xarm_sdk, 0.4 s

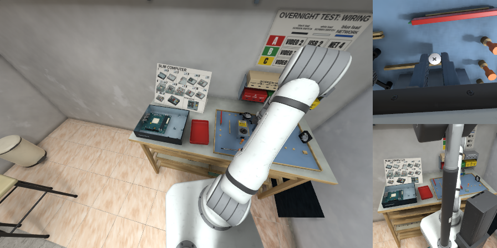R 423 -350 899, 0 0 -100, -94 33 0, 18. Base. Camera 1 140 1536, 64 -8 -76, -12 -99 0
arm.set_servo_cartesian([422.5, -349.8, 899.4, 179.7, 0.2, -109.5])
arm.set_gripper_position(142)
base.move(0.0, 0.0, 0.0)

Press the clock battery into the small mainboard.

arm.set_servo_cartesian([426.3, -328.1, 933.3, 179.7, 0.2, -107.5])
arm.set_gripper_position(2)
